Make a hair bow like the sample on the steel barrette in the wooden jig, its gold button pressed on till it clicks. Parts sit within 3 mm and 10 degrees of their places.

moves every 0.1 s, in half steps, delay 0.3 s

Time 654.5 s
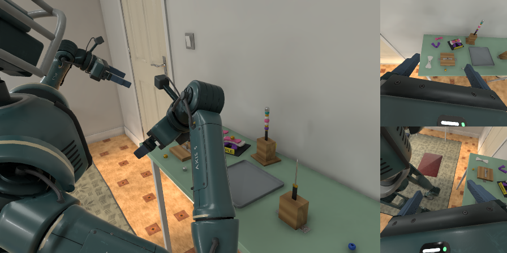C523 R475569397444560557558479579110e501587312 L440552496573558536537511408110e349569502

hold
R506502494495504498500
R514504483486510496500
R525504470477518492500
R534506463469524490500
R540508457463532487500
R543508453460540486500
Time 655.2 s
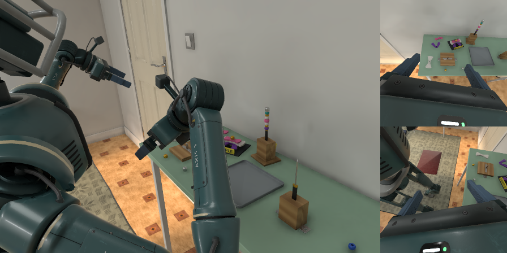C523 R477569395448565556561483577110e501586310 L440552496573558536537511408110e349569502

R543508450460544486500e502438462
R543508450464546486500e496438456
R543506453468548484500e493436458
R541504454471552484500e489438460
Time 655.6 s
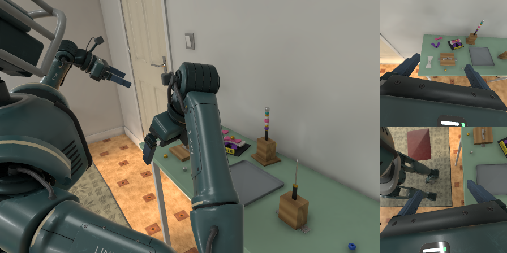C523 R485571386468583546579496562110e503576304 L440552496573558536537511408110e349569502

R541502454475554484500e486442462
R541502454480554484500e485458469
R541502454484554484500e482462471
R541502454487556485500e481466470
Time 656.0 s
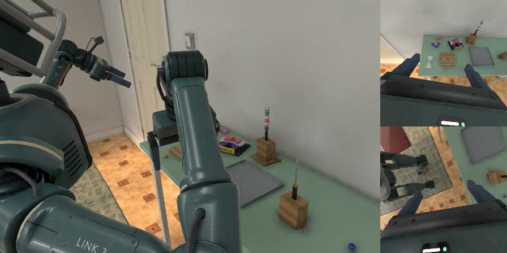C523 R494572375493594532595497530110e501562296 L440552496573558536537511408110e349569502

R541502454491558484500e483480473
R539500455494558485500e483482473
R538502453498558485500e477480472
R540500452501558486500e478488473
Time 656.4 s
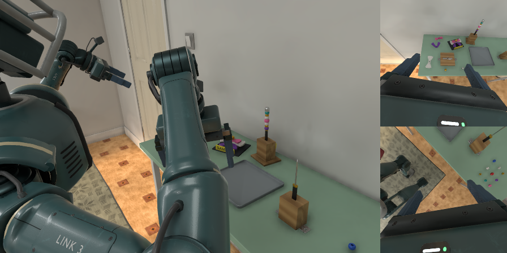C523 R503573365515597519599487490110e497554289 L440552496573558536537511408110e349569502

R540500452507558487500
R540500452509558488500
R542502451512558489500
R542500451516558491500
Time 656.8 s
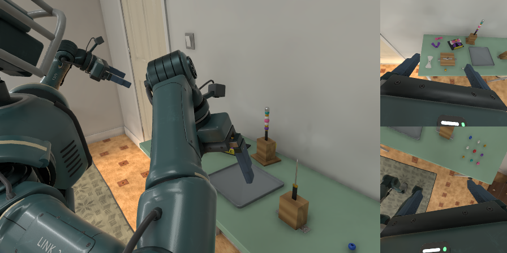C523 R512573355531595508583477450110e493550283 L440552496573558536537511408110e349569502

R542500449517558493500
R541500447519556494500
R543502446521554497500
R543502446522552499500
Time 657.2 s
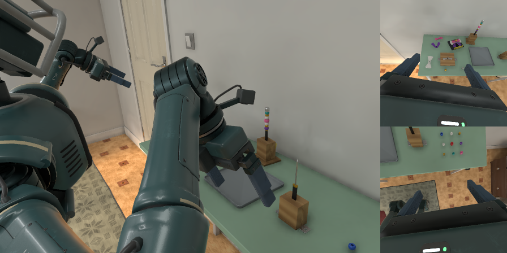C523 R520573345540591502552478417110e488552277 L440552496573558536537511408110e349569502

R539502451519546501500
R533502456515536503500
R525500467513524502500
R518500479507516501500
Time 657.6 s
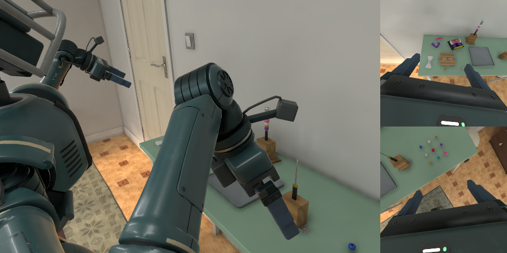C523 R529574333542591499515492401110e482554271 L440552496573558536537511408110e349569502

R508500489503508501500
R503500496
hold
R500500500
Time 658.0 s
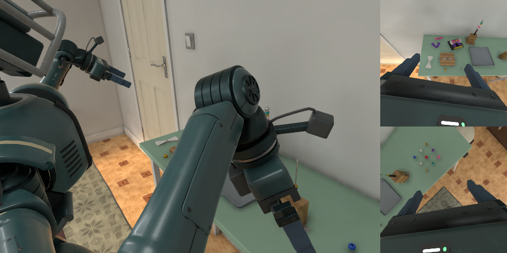C523 R534574327541591499498500400110e478554268 L440552496573558536537511408110e349569502

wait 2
L501502502
L500504504
L499506507499502503500
L501510511500504504500e502510499
L502514512500504504500e504518500
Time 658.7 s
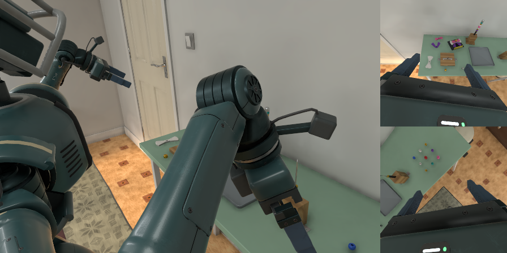C523 R534574327540591499498500400110e478554268 L440552497573558536537511408110e349569502

L503516514500506504500e506522499
L504518516500508504500e507520496
L507522517500508504500e507524496
L510526517498510505500e510528497
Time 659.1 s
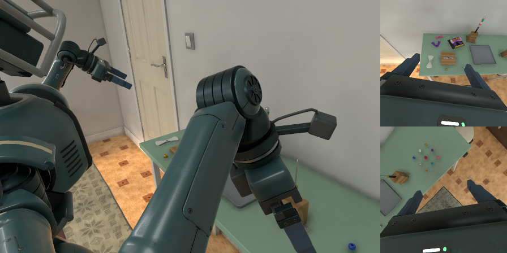C523 R534574327540591499498500400110e478555268 L440554499573559534535512407110e349572502

L513530515499514507500e512530498
L516534516501516506500e516532496
L520538512501516506500e521536497
L525540509499520507500e522536499
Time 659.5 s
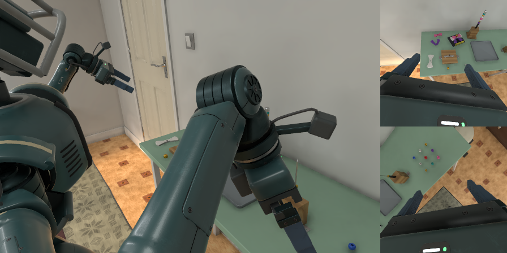C523 R534574327540591499498500400110e478554268 L442559502572562530528512405110e351577501

L531542506501524506500e529536498
L536546498504526507500e536538498
L542548493504530507500e543540499
L548548484504532507500e547536499
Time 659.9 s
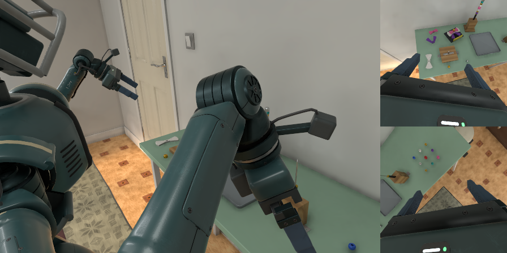C523 R534574327540591499498500400110e478554268 L446567505572566520515514402110e355584501

L555548476506536506500e552534498
L560548468509540504500e556532498
L565546461511542503500e561530498
L567542451511544503500e565524498
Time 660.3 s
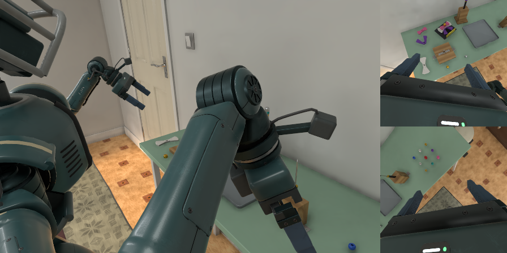C523 R534574327540591499498500400110e478554268 L455577503572570506492517402110e363592501

L569540443515546503500e570518498
L569538436517548502500e572512498
L568534430522552502500e574506497
L566530426523552501500e576500496
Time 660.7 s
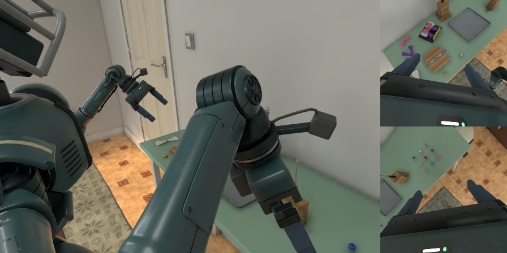C523 R534574327540591499498500400110e478554268 L469587495569572490462523410110e376598500

L563526424525552500500e575494495
L558526424527552499500e573488496
L551524423530552499500e572482494
L546522426531552501500e570476495
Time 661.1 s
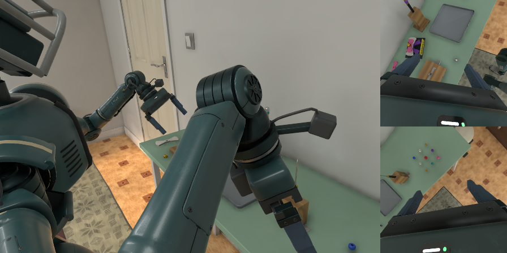C523 R534574327540591499498500400110e478554268 L484594480561576477432534435110e392599500

L541520431532550500500e568470494
L537520436532548500500e562470493
L530520444532546500500e557470491
L526520453534544499500e551470489
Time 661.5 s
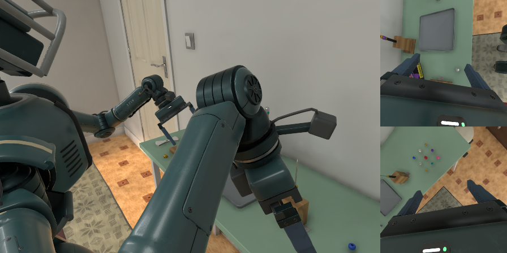C523 R534574327540591499498500400110e478554268 L495599464550582472414544474110e408596498

L523518459532542500500e547466490
L520516466532538500500e545460491
L518516474531534501500e539464492
L514514481528530500500e534466490
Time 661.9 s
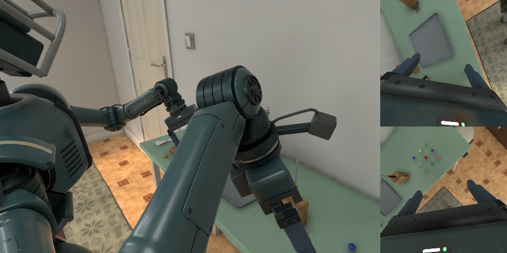C523 R534574327540591499498500400110e478555268 L502604451541588477412545516110e421589496

L513512486526528501500e531468490
L511510491526524501500e526472490
L510508494522520502500e523474492
L509506495519516501500e518478492
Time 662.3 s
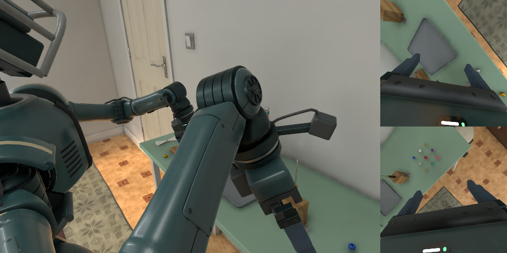C523 R534574327540591499498500400110e478554268 L506607445536592488420537548110e430581494

L506506499514514501500e513482495
L504504500512510500500
L503502501507506501500
hold
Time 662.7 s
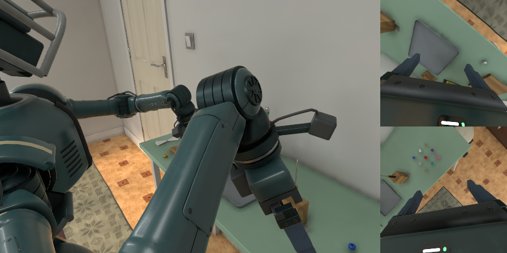C523 R534574327540591499498500400110e478555268 L509609444534594498429527565110e435576492

hold
L500500500500500500500
B501502500
B502505499
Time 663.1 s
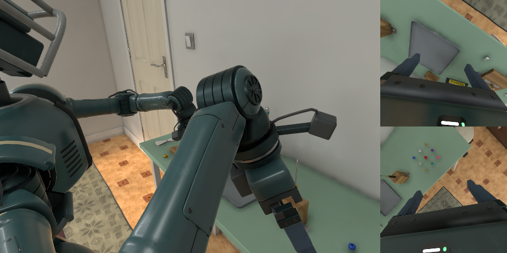C523 R534574327540591499498500400110e478555268 L509609443534594502433522570110e436574492

B503510499
B505514499
B506519498
B508523498
B509526497
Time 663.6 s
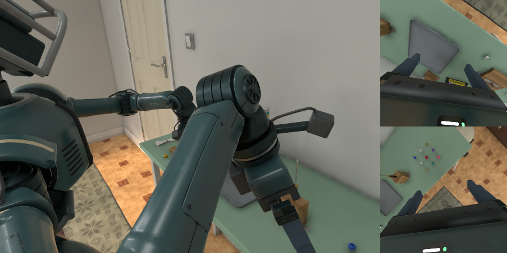C523 R534574329540591499498500400110e478555270 L509609445534594502433522571110e436574494

B510529497
B511532497
B512534497
B512536496
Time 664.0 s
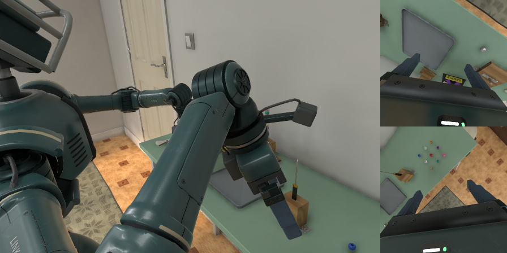C523 R533574338540591499497500400110e477555279 L509609454534594502433522571110e436574503

B512538496
B513539496
B513538496
B513537496
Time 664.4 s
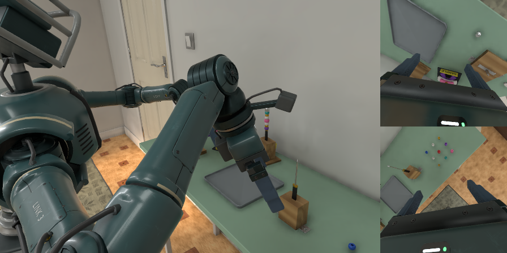C523 R531574351540591498496500400110e474555294 L508609468534594502434522572110e436574518

B513537496
B512536496
B511534497
B511531497
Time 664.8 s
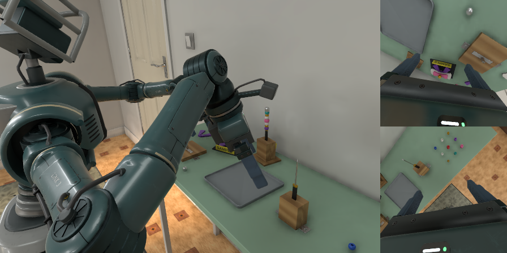C523 R530574367540591498495500400110e472555310 L508609484534594501435522572110e436574535

B510528497
B509526497
B507522498
B506518498
